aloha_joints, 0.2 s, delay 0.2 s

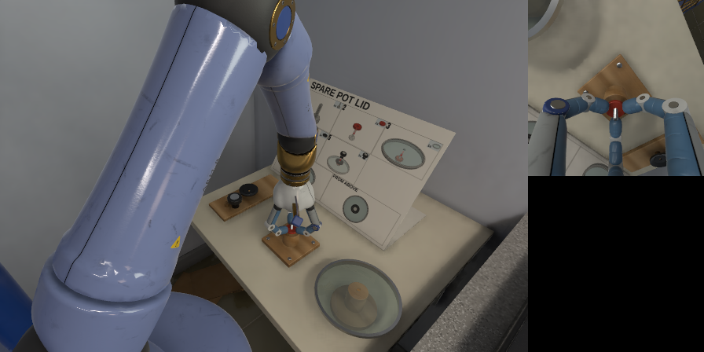R joints -25 34 14 110 -13 38 -79, 413 262 870, 0 0 -100, -60 80 0, 22, tips 0 -19 132, 16 9 132, -16 9 132. Torso joints 537. Base. Camera 167 -171 1398, 30 74 -60, 92 -38 0
[-0.439, 0.599, 0.251, 1.912, -0.235, 0.661, -1.374, 0.15, 0.000, -0.019, 0.132, 0.016, 0.009, 0.132, -0.016, 0.009, 0.132, 0.537, 0.000, 0.000, 0.000]

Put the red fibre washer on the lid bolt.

[-0.439, 0.600, 0.251, 1.912, -0.235, 0.661, -1.374, 0.95, 0.000, -0.085, 0.139, 0.074, 0.042, 0.141, -0.074, 0.042, 0.142, 0.537, 0.000, 0.000, 0.000]
